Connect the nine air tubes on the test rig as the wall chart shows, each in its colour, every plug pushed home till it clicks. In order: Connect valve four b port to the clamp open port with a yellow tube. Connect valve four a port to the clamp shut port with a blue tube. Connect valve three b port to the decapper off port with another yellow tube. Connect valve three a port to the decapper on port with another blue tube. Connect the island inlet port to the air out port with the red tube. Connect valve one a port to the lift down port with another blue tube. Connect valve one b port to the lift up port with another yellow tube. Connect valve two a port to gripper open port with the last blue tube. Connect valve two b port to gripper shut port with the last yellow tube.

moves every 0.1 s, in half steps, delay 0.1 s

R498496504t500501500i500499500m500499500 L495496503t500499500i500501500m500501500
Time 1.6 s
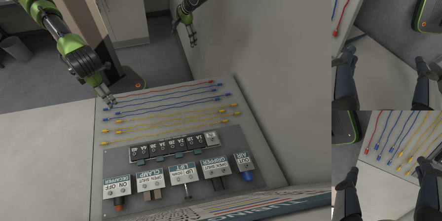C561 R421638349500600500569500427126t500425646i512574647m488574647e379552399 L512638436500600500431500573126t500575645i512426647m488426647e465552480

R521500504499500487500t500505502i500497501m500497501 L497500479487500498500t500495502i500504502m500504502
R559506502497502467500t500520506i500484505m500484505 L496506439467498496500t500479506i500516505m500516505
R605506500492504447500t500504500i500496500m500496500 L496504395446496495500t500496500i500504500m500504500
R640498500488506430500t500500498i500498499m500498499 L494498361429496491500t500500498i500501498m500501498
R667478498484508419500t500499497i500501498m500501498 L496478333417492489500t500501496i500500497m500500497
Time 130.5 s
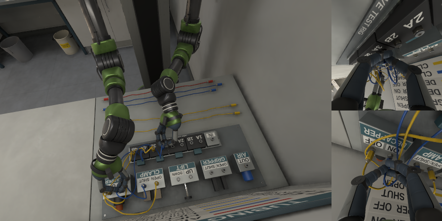C561 R446653258510586450584520551000t500494643i512505644m488507643e430622376 L487662299476572435577473442000t500504642i512505642m488488646e518634425

R496508500t500498501i500503501m500502502
R497502499t500490502i500510502m500508503
R497496499t500488503i500511502m500510503
R497496499t500488503m500511503
R498496501m500511503
Rt500498500
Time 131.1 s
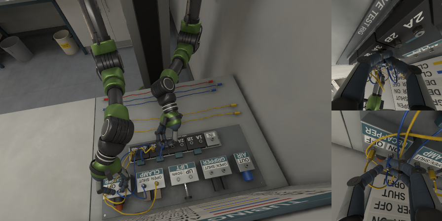C561 R445653257509587451584520551017t500482646i512516646m488517646e430622375 L487662298476572435577473442000t500504642i512504642m488488646e518634425

Rm500501500
Rt500501500m500498500
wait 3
R498500501m500499500
Rt500505500i500496500m500495500
Ri500495500m500495500
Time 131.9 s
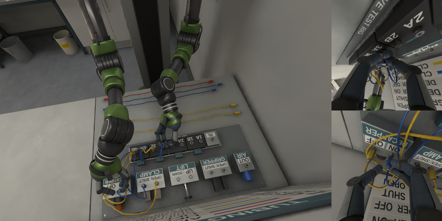C561 R445653257509587451584520551017t500482646i512516646m488517647e430621375 L487662298476572435577473442000t500504642i512505642m488488646e518634425

R498500501t500506500m500495500
Rt500506500i500495500m500494500
Rt500506500i500495500m500499500
Rt500506500i500495500
Ri500495500
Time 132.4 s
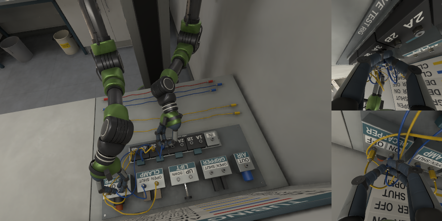C561 R445653257509587451584520551002t500491646i512509647m488512647e430621375 L487662298476572435577473442000t500504642i512505642m488488646e518634425

Rt500507497i500495498m500492498
Rt500519488i500484492m500481492
Rt500529478i500475485m500472485
Rt500530478i500477486m500470484
Ri500480488
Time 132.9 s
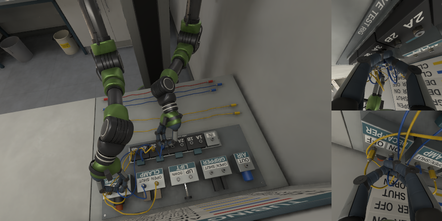C561 R445653257509587451584520551000t500498642i512501643m488512647e430621375 L487662298476572435577473442000t500504642i512504642m488488646e518634425

Rt500527480i500480488m500469483
R499500503
R500502504
R502504503
R500508504
R500516504
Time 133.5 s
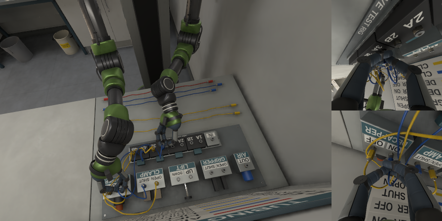C561 R446653257509587451584520551000t500499642i512499643m488512647e430621375 L487662298476572435577473442000t500504642i512505642m488488646e518634425

R497528507
R496540509
R494550510
R494558510
R493560509
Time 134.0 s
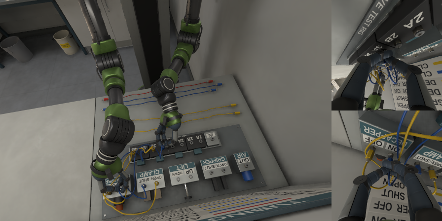C561 R446654257510585449584521551000t500499641i512499642m488511647e430622376 L487662299476572435577473442000t500504642i512505642m488488646e518634425

R493562509
R495554508
R495548508
R497530507
R498516504
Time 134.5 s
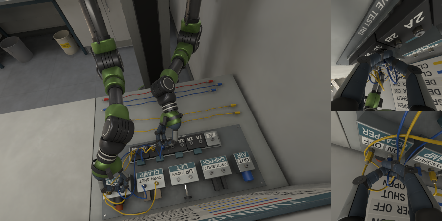C561 R446655257511585448584520551000t500498642i512498642m488510646e430622377 L487662299476572434577473442000t500504642i512505642m488488646e518634425

R498514504
R499514505
R499514505
hold
hold
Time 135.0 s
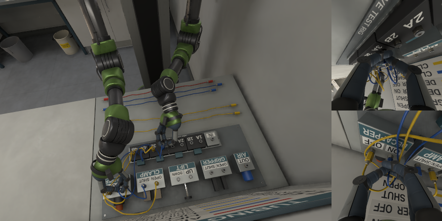C561 R446655257510586450584520551000t500498642i512498642m488511646e430622376 L487662298476572435577473442000t500504642i512504642m488488646e518634425

R499510505t500526482i500485490m500471485 L501500502t500479487i500512492m500521491
R499504505t500515491i500495496m500481491 L501498502t500495497i500503498m500505498
R498500508t500495501i500511502m500498498 L500496504t500501500i500499500m500499500
R497492514t500483504i500519504m500507500 L503490510t500503500i500499500m500498500
R495474524502498503500t500481504i500517504m500508500 L507474519t500504500i500499499m500497500
R494450534503496505500t500483503m500508500 L510450529t500506501i500494500m500495500
R494422541507492508500t500494501m500504500 L512420535503502493500t500510502i500485502m500493500
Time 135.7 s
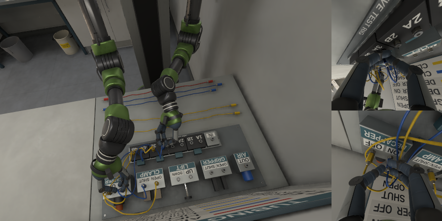C561 R445653259509587451583520551017t500482645i512515646m488517646e430623378 L487660300476572435577473442000t500507642i512501643m488485646e519635427

R492404545512486516500t500499500m500501500 L511396538508504486500t500510503i500483503m500496500
R489400548519476524500t500502500 L515384537516506476500t500508502i500486503m500500501
R483412554526468531500t500502500 L519384540524510467500t500505502
R477440570534460538500 L531406552532514455500
R470468590537452543500 L543430568538518447500i500498501m500501500
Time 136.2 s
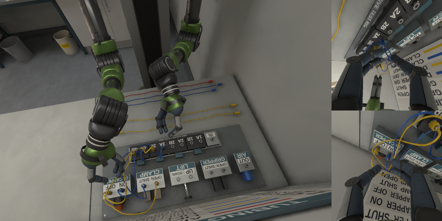C561 R443635269503593462572524565022t500480646i512518647m488519646e430622377 L491639307485580442570468437019t500518645i512483646m488481647e517634423

R462486611541446550500 L556460590546522440500
R456494629542440554500 L568478606551526437500
R452496645544436558500 L580492622556530434500
R447498657545434559500 L590498631561532434500
R443500667545432559500 L596500641563536434500
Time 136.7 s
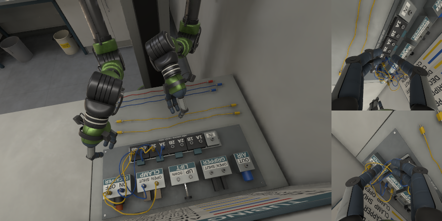C561 R435633290482597484538522590021t500480646i512518647m488519646e429627385 L502633324511594468547467418020t500519646i512482647m488482647e516634423

R440502673543432560500 L600500648566538435500
R441502678540432560500 L602502651565540438500
R441502678538434556500 L603502653564542443500
R441502675535438554500 L601502649561540450500
R442504668531442549500 L598504644555538456500
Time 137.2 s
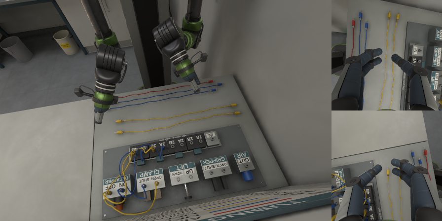C561 R423633324448585494487499599021t500480646i512518647m488519646e422635410 L523633354548588500513493401020t500519646i512482647m488482647e522636435

R444514657527450542500 L592516634549534461500
R448528643523458535500 L584532625543528470500
R455552624518470526500 L572556609532522479500
R462574604511478519500 L562578591521514485500
R471594580 L545596568
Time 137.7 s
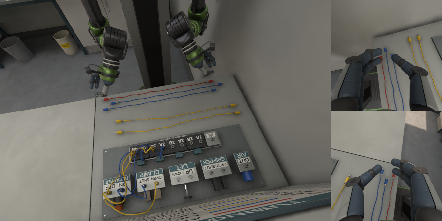C561 R412638357428569486457472586021t500480646i512518647m488519646e400632447 L543639382571569512491526404020t500519646i512482647m488482647e534632467

R478606557 L530608547507504496500
R487610533 L516610527
R493604516502500499500 L507602512
R499586505 L503582505
R500564500 L501558502498500501500
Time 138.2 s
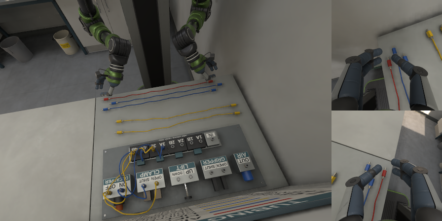C561 R408657366427566485455469584021t500480646i512518647m488519646e390626457 L548657390573567514490531405020t500519646i512482647m488482647e538628479

R500538500 L501534502
hold
hold
hold
hold
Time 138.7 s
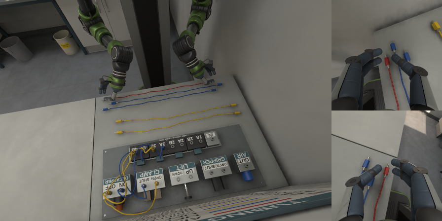C561 R408665366427567485455469584021t500480646i512518647m488519646e390626458 L548665390573567513489530405020t500519646i512482647m488482647e538627480

hold
hold
R500500500 L499500498
R499502498
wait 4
R498508504500502500500 L500510504
R495520508 L498520508
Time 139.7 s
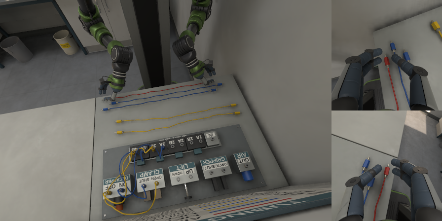C561 R408665366427567485455469584021t500480646i512518647m488519646e390626458 L548665390573567513489530405020t500519646i512482647m488482647e538627480

R493532509500504500500 L500534512500502500500
R493542509500504500500 L500542512
R495544508500504500500 L499546510
R497542507 L500544507
R499534503 L500536504
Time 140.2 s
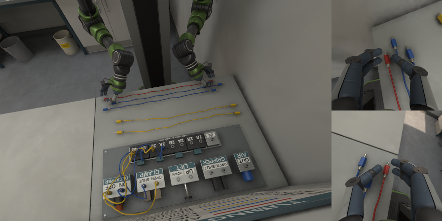C561 R407671367427567487457469585021t500480646i512518647m488519646e390625459 L548671391573567513489530405020t500519646i512482647m488482647e540626481

R498526501 L499526503
R500518500 L498516501
Rt500503501i500495500m500497501 L499514503t500497501i500504500m500505500
Rm500496500 L500514504504500502500i500505500m500506500
R499512505t500502501i500494500m500495500 Lt500498501i500505500m500506500
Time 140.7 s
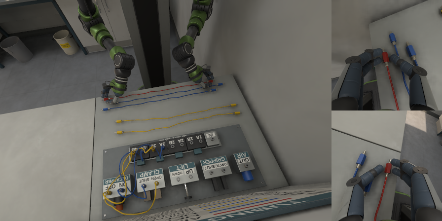C561 R407675367427567486457471585014t500486644i512516647m488518647e390625459 L548675391574567511489529405013t500514644i512483647m488484647e540626481

R497510507503502501500t500502501i500494500m500494500 Lt500498501i500505500m500506499
Rt500502501i500494500 Lt500497501i500505500m500507499
Rt500502501i500494500m500495500 Lt500497501i500505500
Rt500498501i500494500m500501500 Lt500503501i500505500m500501500
Rt500506497i500494497m500494498 Lt500503500i500506500
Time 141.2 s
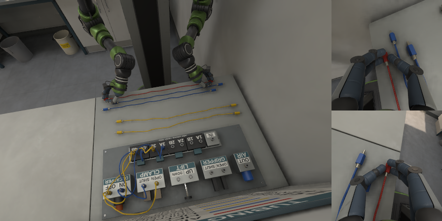C561 R407675367426566487458470585005t500489645i512509647m488514647e390625458 L548675391574567512488530406006t500510645i512490647m488485647e540626481

Rt500520488i500485491m500482492 Lt500493497i500505497m500507497
Rt500532478i500475484m500471485 Lt500479489i500515491m500519492
Rt500531478i500476485m500468483 Lt500467478i500525484m500529485
Ri500479487m500469484 Lt500467476i500524485m500532483
Rt500526481i500481488 Lt500471478i500521487
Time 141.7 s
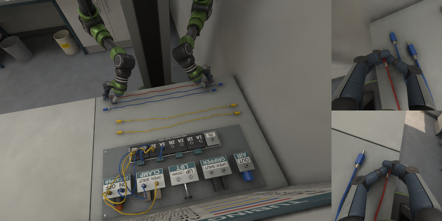C561 R407675367426566487458469585000t500497641i512499642m488514646e390626458 L548675392574567513488531406000t500503642i512499643m488486646e540626481

Lt500473480
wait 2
R499508503 L501508502
R501504502 L501504502
R501500502 L501500502
R500496500 L501496502
R500486496 L501484497
R503476489499500498500 L501472490
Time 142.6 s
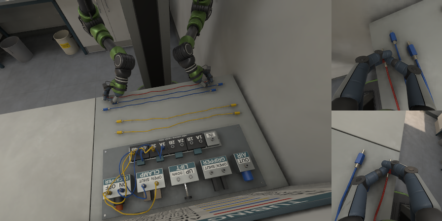C561 R407675368426566488458469585000t500497640i512498642m488514646e390626458 L548675392573567513488531406000t500502641i512503641m488485646e539626481

R513462478498502497500t500522485i500486491m500472486 L504454479497496502500t500476484i500514492m500529486
R525450469493506492500t500517490i500490494m500476489 L507442468492492507500t500481488i500510494m500525489
R544438457489512486500t500513494i500494497m500481492 L510426454485484514500t500486493i500506497m500520492
R564430450484518477500t500509496i500497498m500484494 L513416443477476521500t500490495i500503498m500517493
R590424444476524468500 L519408435468466528500
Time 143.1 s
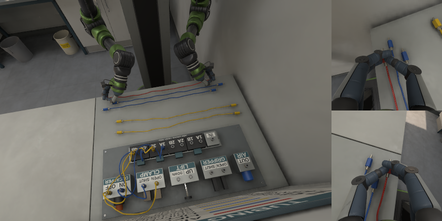C561 R412666362429570488460475588000t500496641i512499643m488514646e395629453 L549665386569571513492526404000t500503642i512501643m488486647e534629477

R616420440470530457500 L522404428461458537500
R644420437467536448500 L526404422454450544500
R667422436463538438500 L528408418449446547500
R684432434463540431500 L532418413442442551500t500487493i500507497m500518493
R693442434462540425500 L533430411437440551500
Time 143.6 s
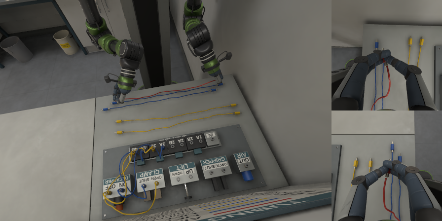C561 R438651349452586484478506597000t500496641i512500643m488514646e408635432 L553647371542590507520499402000t500503642i512500643m488486647e524634459

R698458433462540420500 L535450410432436550500t500484491i500510495m500521491
R697472432464538417500t500512494i500492496m500483493 L533466411431436548500t500481488i500512493m500524489
R693484429465536414500t500516491i500489494m500480491 L533482411432438545500t500477485i500515491m500527486
R686492429468532412500t500519488i500487492m500477489 L531492412431442544500t500475482i500517489m500530484
R679498428471528417500t500522486i500484491m500474487 L530498410431448541500t500472479i500519488m500533482
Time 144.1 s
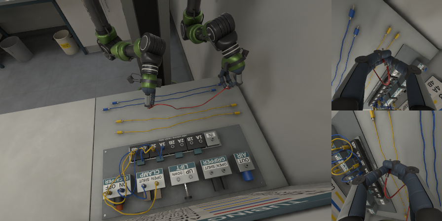C561 R479645334497594467516533593000t500497641i512500643m488514646e424635417 L559639351512596475564473428000t500503641i512502642m488486647e523636448

R671500431475524419500t500525483i500482489m500471485 L529500413433456540500i500518488
R662502431480520428500t500527480i500481488m500469483 L527500416439464539500
R654502434483518436500 L526500422447472536500
R642504438488512449500i500482488m500468483 L523500426456480528500
R629504444491508461500 L519500430467484519500t500474481i500516490m500531483
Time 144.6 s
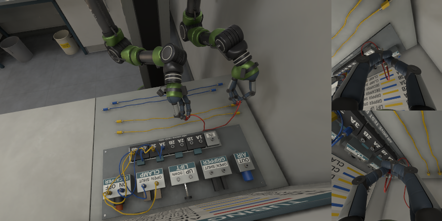C561 R513644319535579450547531583000t500497641i512497642m488514646e437632408 L564639333499579439588472462000t500502641i512503642m488486647e523636447

R609510449495504475500 L517500439t500478486i500512493m500527487
R587514455 L515498447489494504500t500483490i500508495m500523489
R561520461 L509498457t500488494i500504498m500518492
R538522470 L506498466t500489495i500503498m500517493
R519524482499500498500t500526481i500484489m500470484 L502498480
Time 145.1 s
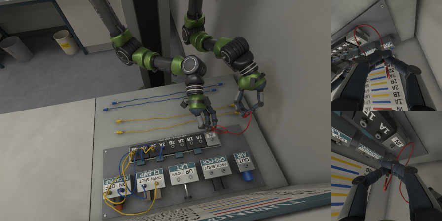C561 R533647309544572447554526580000t500497641i512497642m488514646e449627401 L568639321498572430592474470000t500503642i512501643m488486647e525636440

R507522489t500521486i500487492m500474487 L500498488500500500500i500505497
R500518496t500516490i500491495m500478490
R497514499t500511494i500496498m500483493
Rt500510495i500496498m500484494
hold
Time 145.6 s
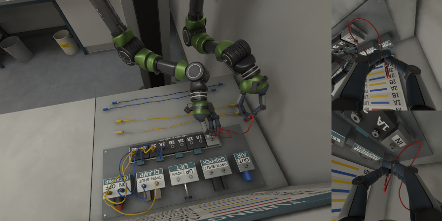C561 R535650307545572447554526580000t500497641i512499643m488514646e450627400 L568639318498572430592474470000t500503642i512500643m488486647e526636438

hold
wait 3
R497498502 L498498504
L496496505
hold
R497498502
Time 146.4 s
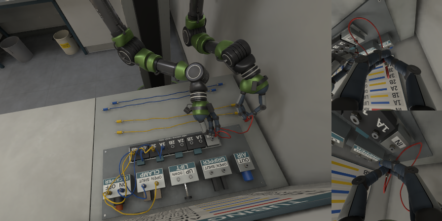C561 R535651307545572447554526580000t500496642i512499643m488514647e449627400 L568639319498572430592474470000t500503642i512500643m488486647e526636438

L497498502
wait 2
R497510502
R497522502499500498500
R497530502
R497530502
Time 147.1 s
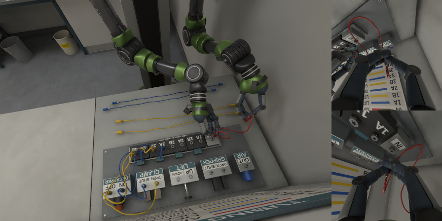C561 R535654307545572447554526580000t500496642i512499643m488514647e449627400 L568639319498572430592474470000t500503642i512500643m488486647e526636438

R497524502499500498500
R497520502
R498516501
R498514501
R498514501
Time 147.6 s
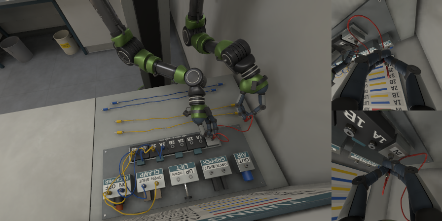C561 R535658307545571446554526580000t500496642i512499643m488514647e448627401 L568639319498572430592474470000t500503642i512500643m488486647e526636438

R498512501
R498512501t500513493i500492496m500482492
R497514502t500516491i500490494m500479491
Rt500520488i500487492m500477489
Rt500523485i500484490m500474487
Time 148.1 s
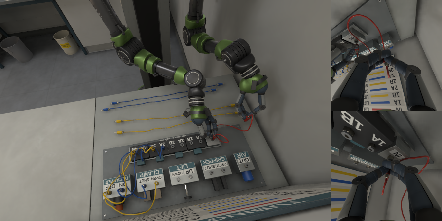C561 R535660307546571446554526580000t500496642i512499643m488513646e448627401 L568638319498572430592474470000t500503642i512500643m488486647e526636438

R498510501t500526482i500482489m500471485
Rt500528479i500481487m500469483
hold
hold
Rt500528479
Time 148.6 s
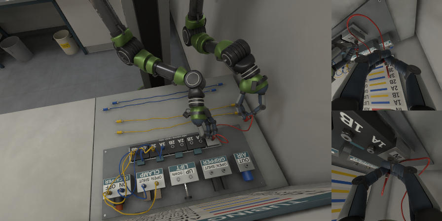C561 R535660307546571446554526580000t500497641i512496642m488513646e448627401 L568639319498572430592474470000t500503642i512500643m488486647e526636438

hold
R499510503
R498516504
R499522505
R499526505
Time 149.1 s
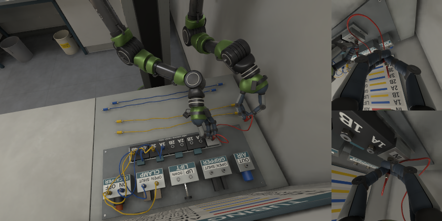C561 R535661307546570446554526580000t500496641i512496642m488513646e448627401 L567638319498572430592474470000t500503642i512500643m488486647e526636438

hold
R498524504
hold
R498520501
R498514501
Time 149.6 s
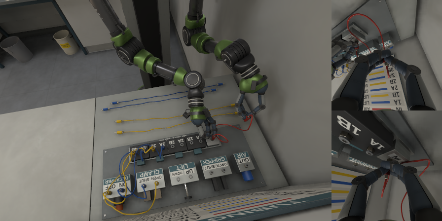C561 R535662307546570445554526580000t500496642i512496641m488512645e448627401 L567638319498572430592474470000t500503642i512500643m488486647e526636438

R498506501
hold
hold
hold
R498504501t500524484i500486491m500475488
R498502501t500510495i500494497m500490497
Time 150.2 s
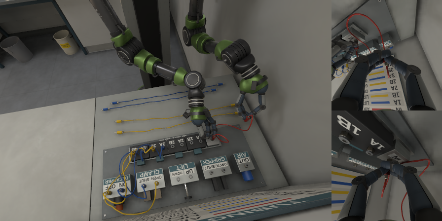C561 R535662307546570446554526580000t500496642i512496642m488512645e448627401 L568638319498572430592474470000t500503642i512500643m488486647e526636438

R499500503t500499500i500501500m500501500
R499498503502500503500t500498500i500501500m500502500
R501490502507500508500t500497500i500502499m500503500
R503480498514498515500t500497500i500502499m500503500
R504470495522496522500m500503500
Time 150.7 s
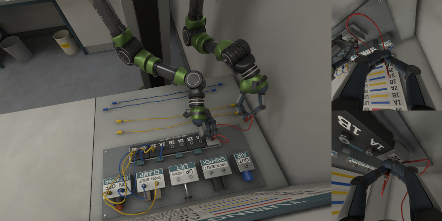C561 R535661307544573448553526581000t500494642i512499642m488515646e450627400 L568639319498572430592474470000t500503642i512500643m488486647e526636438

R504466491527496526500t500497501i500508501m500501500
R502470492524496525500t500494503i500512504m500498501
R500480493518496519500t500494503
R498490497m500497500
Rt500498501i500504501
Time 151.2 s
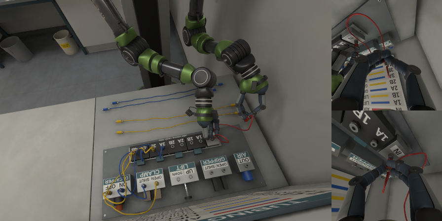C561 R536657306534585460548521585006t500489644i512509645m488515647e456622394 L568639319498572430592474470000t500503642i512500643m488486647e526636438

Rm500499500
Rt500501501i500498501m500496500
Rt500503501m500496500
Ri500496501m500495500
Rt500504500i500495500m500495500
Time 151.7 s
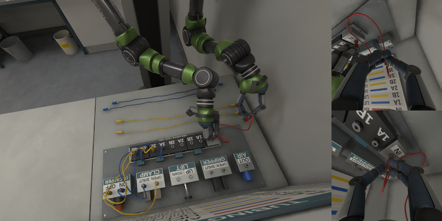C561 R535656306532587462547520586007t500488645i512511647m488513647e457621393 L568638319498572430592474470000t500503642i512500643m488486647e526636438

Rt500505500i500495500m500494500
Rt500505500i500499499m500499499
Rt500512494i500489495m500489495
Rt500523485i500479489m500478489
Rt500531476i500471483m500470483
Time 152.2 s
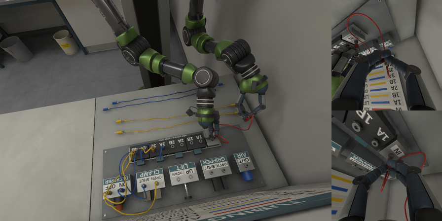C561 R535656306532587462547520586000t500493646i512508647m488511647e457621393 L568638319498572430592474470000t500503642i512500643m488486647e526636438

R496506500t500529478m500469482
R494512501t500527481i500479487
R490522503m500469483
R490534503
R488544503
